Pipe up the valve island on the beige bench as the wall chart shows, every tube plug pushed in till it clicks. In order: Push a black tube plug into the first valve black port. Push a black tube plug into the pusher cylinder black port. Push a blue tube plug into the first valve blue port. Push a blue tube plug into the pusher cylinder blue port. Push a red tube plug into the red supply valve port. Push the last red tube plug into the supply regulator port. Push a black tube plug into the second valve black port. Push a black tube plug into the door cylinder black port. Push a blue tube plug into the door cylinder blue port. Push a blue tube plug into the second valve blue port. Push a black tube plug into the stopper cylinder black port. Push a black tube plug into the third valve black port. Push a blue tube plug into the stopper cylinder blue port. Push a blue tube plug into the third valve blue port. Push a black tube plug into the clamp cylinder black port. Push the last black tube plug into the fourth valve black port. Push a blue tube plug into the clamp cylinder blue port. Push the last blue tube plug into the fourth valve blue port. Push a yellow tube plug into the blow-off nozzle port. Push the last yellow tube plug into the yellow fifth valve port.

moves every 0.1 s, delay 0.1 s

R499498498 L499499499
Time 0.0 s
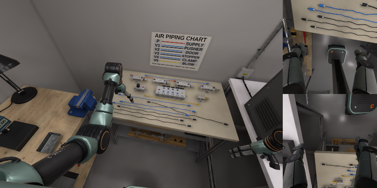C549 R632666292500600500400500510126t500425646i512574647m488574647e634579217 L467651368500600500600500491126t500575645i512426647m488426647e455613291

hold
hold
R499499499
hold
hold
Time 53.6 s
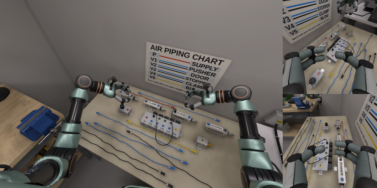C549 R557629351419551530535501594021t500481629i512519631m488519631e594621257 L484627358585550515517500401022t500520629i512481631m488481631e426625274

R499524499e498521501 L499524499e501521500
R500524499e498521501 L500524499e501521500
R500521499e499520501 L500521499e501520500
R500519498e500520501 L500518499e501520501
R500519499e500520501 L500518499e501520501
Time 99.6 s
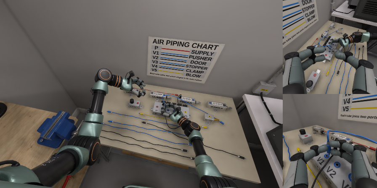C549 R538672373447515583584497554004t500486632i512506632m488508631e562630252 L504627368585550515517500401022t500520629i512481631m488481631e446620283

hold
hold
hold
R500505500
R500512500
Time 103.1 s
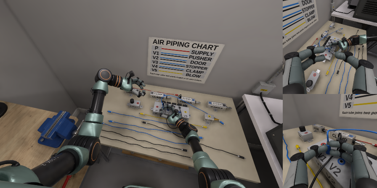C549 R538679375446514583584496554002t500486633i512506632m488504627e563628260 L504627369585550515517500401022t500520629i512481631m488481631e447620285

hold
Rt500522483i500483489m500492496
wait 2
Rm500494498
Rt500516488i500489492m500500501
Rt500504494i500502497m500511504
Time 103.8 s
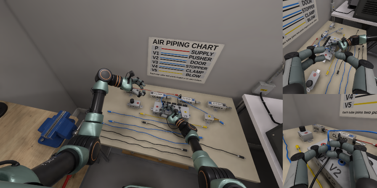C549 R538679375446514583584497554000t500487632i512507632m488499625e563627260 L504627369585550515517500401022t500520629i512481631m488481631e447620285

Rt500495497i500510498m500513504
Rt500493499i500512499m500521506
Rt500492499i500511500m500523506
Rt500496500i500505501m500524507
Ri500501500m500522506
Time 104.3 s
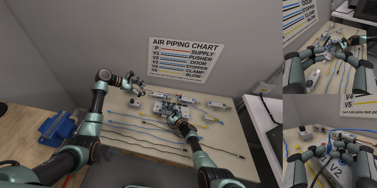C549 R538679375447514584584496554017t500480630i512519630m488510627e563628260 L504627369585550515517500401022t500520629i512481631m488481631e447620285

Rm500519505
Rm500516505
R504508496t500501500m500514505
R509504488m500512505
R515497481m500510505
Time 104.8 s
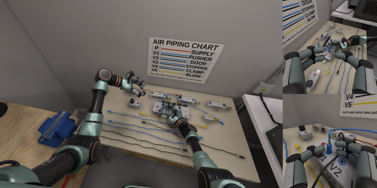C549 R539679373447515584584496554025t500480629i512519630m488526632e563629256 L504627369585550515517500401022t500520629i512481631m488481631e447620284

R517482478m500504503
R518467478499499500500m500499501
R519456481498497498500m500493499
R523453485496496497500m500490497
R529455487495494495500m500490496
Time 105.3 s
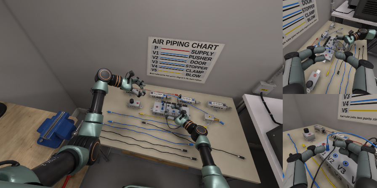C549 R548664363445519581582496556025t500481629i512519630m488527634e571632238 L504627368585550515517500401022t500520629i512481631m488481631e446620283

R536459486493493493500
R541464485492492492500
R544468483492491491500
R546470482492490490500
R545471482492491490500
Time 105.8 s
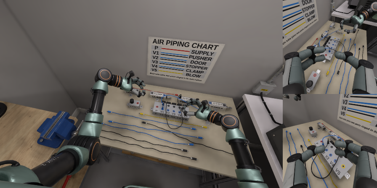C549 R569645354439540569572493569021t500481629i512519630m488519630e600623235 L504627368585550515517500401022t500520629i512481631m488481631e446620283

R542472484492492490500
R538472485493492491500
R531476488494493493500
R522481491496495494500
R513487494498497496500
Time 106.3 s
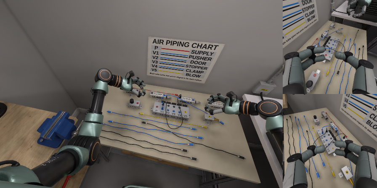C549 R590631347438558553560491579021t500481629i512519630m488519630e619607237 L504627368585550515517500401022t500520629i512481631m488481631e446620283

hold
R500498499
hold
hold
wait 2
R498500499
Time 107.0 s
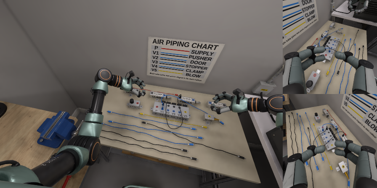C549 R592629346439560551559491580021t500481629i512519630m488519630e620605237 L504627368585550515517500401022t500520629i512481631m488481631e446620283

hold
hold
hold
B503501499
B511503496
B524506492
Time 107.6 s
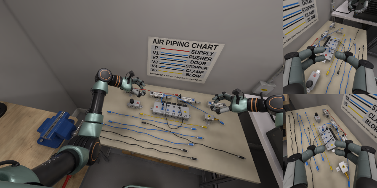C549 R592629346439560552559491580021t500481629i512519630m488519630e619606239 L504627368585550515517500401022t500520629i512481631m488481631e446620285

B535510488
R498501504 B545512484
B551513482
B556515480
B556515480
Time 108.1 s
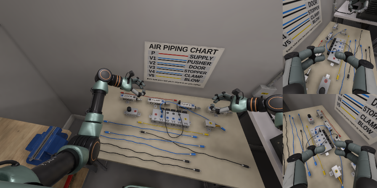C549 R592630346439560552559491580021t500481629i512519630m488519630e619606240 L504627369585550515517500401022t500520629i512481631m488481631e446620287

B553514481
B546512484
B538510487
B528507490
B516504494
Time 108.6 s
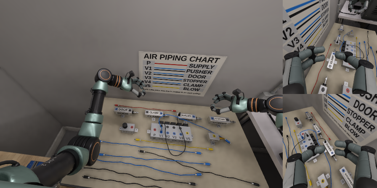C549 R592630345439560551559491581021t500481629i512519630m488519630e620605235 L504627367585550514517500401022t500520629i512481631m488481631e447620283

hold
hold
hold
hold
hold
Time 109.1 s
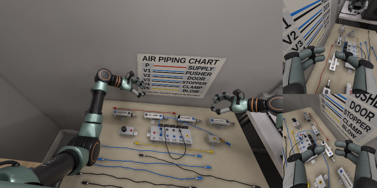C549 R592629346439560552559491580021t500481629i512519630m488519630e620605238 L504627368585550515517500401022t500520629i512481631m488481631e446620284

hold
hold
hold
hold
hold
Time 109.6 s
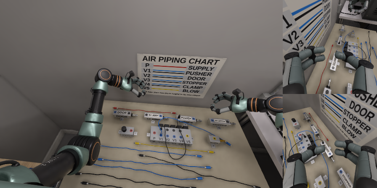C549 R592629346439560551559491580021t500481629i512519630m488519630e620605237 L504627368585550515517500401022t500520629i512481631m488481631e446620283

R499500499 L499501500
R499505500e498508502 L499506500e500505502
R499513500e499516502 L499512499e500514501
R499519499e498522502 L499519499e500520501
R499524498e497524501 L499525499e500521500
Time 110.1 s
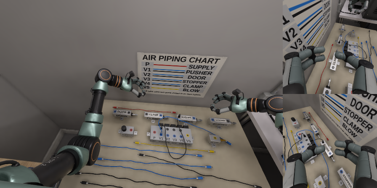C549 R592630346439560552559491580021t500481629i512519630m488519630e620607237 L504627368585550515517500401022t500520629i512481631m488481631e446621283

R499524498e497524501 L499524499e500520500
R499520499e498522502 L499520499e500519501
R499519499e498522502 L499519499e500519501
R499518499e499521502 L499518499e500519501
R499517499e499521502 L499518499e500519501
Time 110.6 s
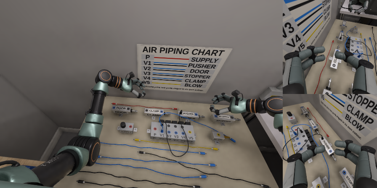C549 R592631346439560551559491580021t500481629i512519630m488519630e619607237 L504629368585550515517500401022t500520629i512481631m488481631e446621283

R499516499e500520502 L499516499e500519502
R499511499e501517502 L499511499e500517503
hold
hold
hold
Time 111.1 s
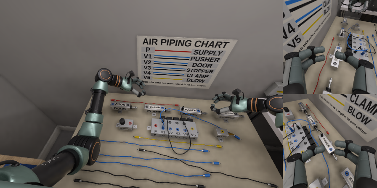C549 R592629346439560552559491580021t500481629i512519630m488519630e620605237 L504627368585550515517500401022t500520629i512481631m488481631e446620283

hold
hold
R508496495497497496500 L499500499
R519493489494493490500
R531490484491488485500
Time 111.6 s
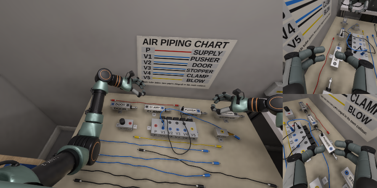C549 R595629344440564548556491583021t500481629i512519630m488519630e622603239 L504627368585550515517500401022t500520629i512481631m488481631e446620283

R539490480488486481500
R542492478488485478500
R542495477489485477500
R543501477489485477500
R542509477490486477500
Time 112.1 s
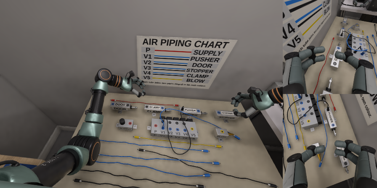C549 R620627332464592516526494596021t500481629i512519630m488519630e624596248 L504627368585550515517500401022t500520629i512481631m488481631e446620283

R538521478492487477500
R532532481494489480500
R526543484495491484500
R519549489497493488500
R513548492498495491500
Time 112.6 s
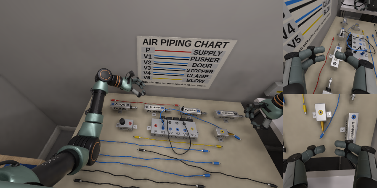C549 R637643323492600502507499600021t500481629i512519630m488519630e621601246 L504627368585550515517500401022t500520629i512481631m488481631e446620283

R508544494499497493500
R503533496
R501524497500499498500
R500511499
hold
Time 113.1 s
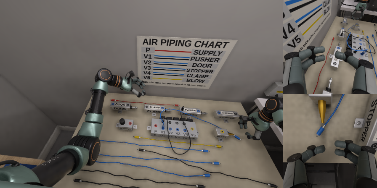C549 R641663321500600500502500600021t500481629i512519630m488519630e616607245 L504627368585550515517500401022t500520629i512481631m488481631e446620283

R498499499
hold
R499498499500501500500
R497498498500506500500
R494498496500512500500
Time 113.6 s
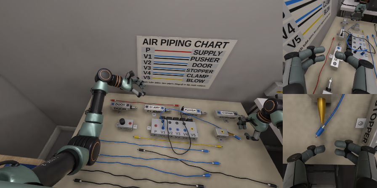C549 R641663321500600500504500600021t500481629i512519630m488519630e616608245 L504627368585550515517500401022t500520629i512481631m488481631e446620283

R490498493500518500500
R488498492500524500500
R488499492500526500500
R488498492501526500500
R488498492500524500500
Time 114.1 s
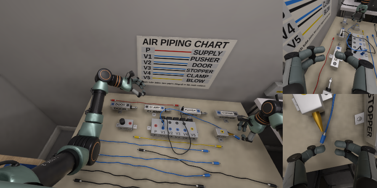C549 R635663317500600500547500588021t500481629i512519630m488519630e617608239 L504627368585550515517500401022t500520629i512481631m488481631e446620283

R490499493500521500500
R492499495500516500500
R494499496500512500500
R496498497500506500500
R498498498500502500500
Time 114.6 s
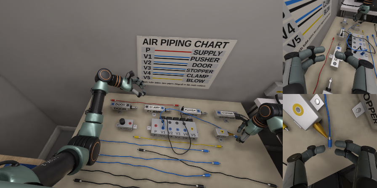C549 R631663315500600500569500572021t500481629i512519630m488519630e617608237 L504627368585550515517500401022t500520629i512481631m488481631e446620283

R499499499
hold
R499499499500498500500
R499502500501490500500
R498506500501484500500
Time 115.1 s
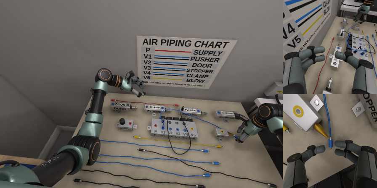C549 R631663315500600500565500576021t500481629i512519630m488519630e617609237 L504627368585550515517500401022t500520629i512481631m488481631e446620283

R498508499500488500500
R499508499500495500500
R500508500
R499508499
R498508499
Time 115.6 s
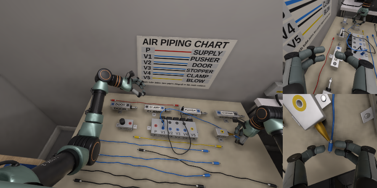C549 R631668315500600500556500583021t500481629i512519630m488519630e615611237 L504627368585550515517500401022t500520629i512481631m488481631e446620283

R499508499
R500504499
Rt500498500
Rt500501499i500498499m500498499
Rt500504498i500495498m500495498
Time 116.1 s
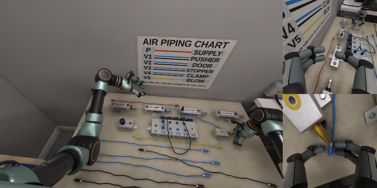C549 R631671316500600501556499583020t500481628i512518630m488518629e614612237 L504627368585550515517500401022t500520629i512481631m488481631e447620284

Rt500508497i500493498m500493498
Rt500512494i500489496m500489496
R499498499t500513494i500489496m500489496
R497486500500500501500t500511495i500490496m500490496
R495470503502500503500t500511495i500490496m500490496
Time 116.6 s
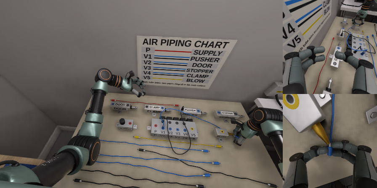C549 R631669316499600500556500583005t500489626i512511628m488511627e615611237 L504627368585550515517500401022t500520629i512481631m488481631e446620283

R491453507506500507500t500512494i500489496m500489496
R486441511509500512500t500512493i500488495m500488495
R483439513509500515500t500513492i500488494
R480438516510500516500t500514492i500487494m500487494
R474445521513500519500
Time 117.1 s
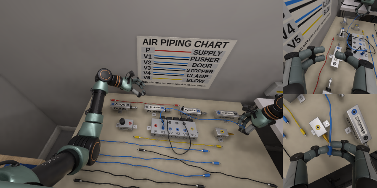C549 R623640323478596515556500583004t500489627i512510629m488510629e627596235 L504627368585550515517500401022t500520629i512481631m488481631e446620284

R468456525516500523500
R464471529518501526500t500515490i500486492m500486493
R461485531519501528500
R460497532519501528500
R460504533520501528500
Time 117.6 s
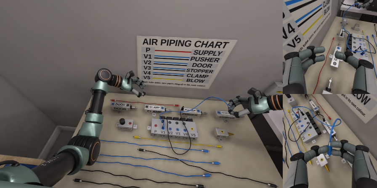C549 R602626339439567542557500582004t500489628i512509630m488510630e626597236 L504627368585550515517500401022t500520629i512481631m488481631e446620284

R460511533520501527500
R461519531519501526500
R469532524514500520500
R481541515509500512500
R489537506505501506500
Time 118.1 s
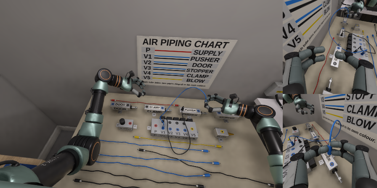C549 R585639354420523556557500582004t500489628i512509630m488510630e606616246 L504627368585550515517500401022t500520629i512481631m488481631e446620283

R495527501
R498514499
hold
hold
hold
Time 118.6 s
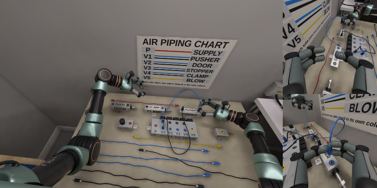C549 R584647355420521557558500581004t500489628i512509630m488510630e602618249 L504627368585550515517500401022t500520629i512481631m488481631e446620283

R500499499
hold
R500500499
R501507500
R502514502
R502513501
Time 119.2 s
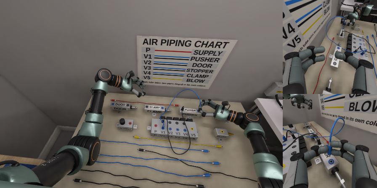C549 R585650355420521557558500581004t500489628i512509630m488510630e601618251 L504627368585550515517500401022t500520629i512481631m488481631e446620283

R500509500
R499505499
R499504498
R502503496
R505503493500500500500
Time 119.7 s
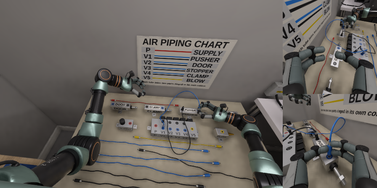C549 R585654355420521557558500581004t500489629i512509630m488510630e600618253 L504627368585550515517500401022t500520629i512481631m488481631e446620283

R506504491
R506506490t500517488m500485491
hold
R505506493
Rt500517487i500485491m500483489
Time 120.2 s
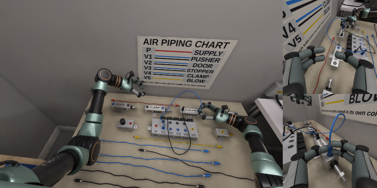C549 R587654354420519557558499581004t500489630i512509630m488510632e601618252 L504627368585550515517500401022t500520629i512481631m488481631e447620283

R504506494
hold
hold
R504507493
R504508492
R504510491
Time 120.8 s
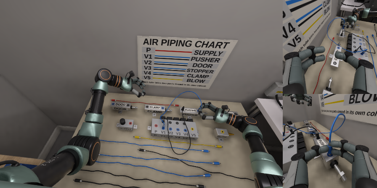C549 R587654354420519557558499581004t500489630i512509630m488511632e602618252 L504627368585550515517500401022t500520629i512481631m488481631e447620283

R504511492
R503512493
R502510494
hold
R502508494
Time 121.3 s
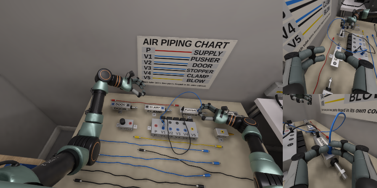C549 R587656354420519557558499582004t500489630i512509630m488511633e601618253 L504627368585550515517500401022t500520629i512481631m488481631e447620283

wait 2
Rt500515488i500486492m500484489
Rt500506494i500495497m500493494
Rt500495498i500505499m500504497
Rt500491500i500509500m500507498
Rt500489502i500510501m500508499
Rt500494501i500509501m500507500
Ri500508501m500505500
Ri500503500m500504500
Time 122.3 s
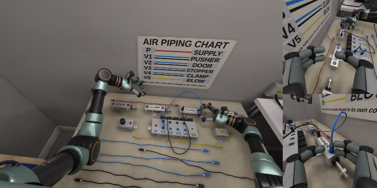C549 R587656353420520557558499582021t500480630i512519630m488518630e601618253 L504627368585550515517500401022t500520629i512481631m488481631e447620284

R507504495i500499500 L494498500500501502500
R514499489 L482494499499503505500
R518486486499501500500i500498500m500503501 L467492498498502509500
R516466487499502500500m500500501 L452493498498499515500
R505455489499504498500m500498500 L445497499497497519500
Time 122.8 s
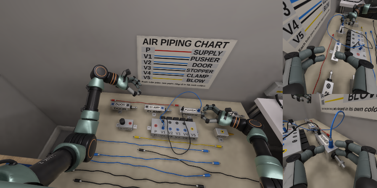C549 R592652349421521557559500581023t500480629i512519630m488521630e606616244 L493625368580559512515500401022t500520629i512481631m488481631e438618286

R492454493499507497500m500497500 L447504501496495521500
R483459497498510497500 L454511504496496521500
R477463500496513497500 L462518509497504522500
R472464501495515496500 L468522512497511523500
R472469501496515496500 L477520510498513519500
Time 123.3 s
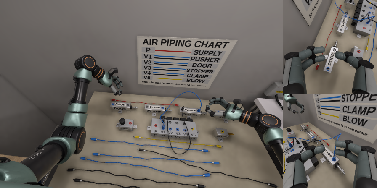C549 R586630348434530569573500569022t500480629i512519630m488519630e617609227 L467632371550586508515500401022t500520629i512481631m488481631e434611294

R474475500497514497500 L484517508499513515500
R475479499496512498500 L487516507500513513500
R475479499495513498500 L488517507501514513500
R475479501495514497500 L488519507502514513500
R475479501495514497500 L488521508502514513500
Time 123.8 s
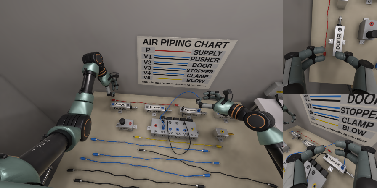C549 R572618348456540580588500548022t500480629i512519630m488518630e611615226 L458642376525597497489500401022t500520629i512481631m488481631e440605300

R476478501495514498500 L489523508503514513500
R479479501495513498500 L490524506503512511500
R480480501495512498500 L491526504503511509500
R481481501496511498500 L492526504503509508500
R482481501496510499500 L495526502502506506500
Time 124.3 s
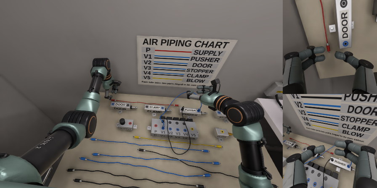C549 R561607349478548585597500526022t500480629i512519630m488518630e574631241 L452656379504600498466500406022t500520629i512481631m488481631e444604301

R486485500496508500500 L498520501502503503500
R493492499 L499511499
L500502498
hold
hold
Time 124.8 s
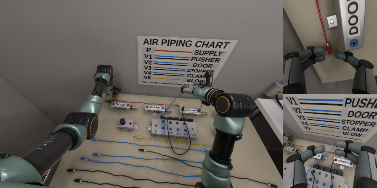C549 R557602350486552584599500517022t500480629i512519630m488518630e558631248 L451663380500600500462500407022t500520629i512481631m488481631e445605300

hold
R499499499 L501505501500498500500
L502510502500496500500
L502512501500496500500
L501511500
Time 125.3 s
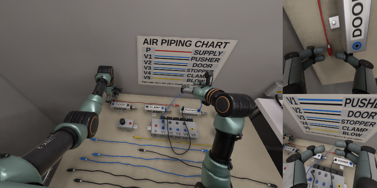C549 R557602350486552584599500517022t500480629i512519630m488518630e558631248 L451667381500600500466500406022t500520629i512481631m488481631e445603302

L501510499
L501508498
L501504498t500499501
L501503498
hold
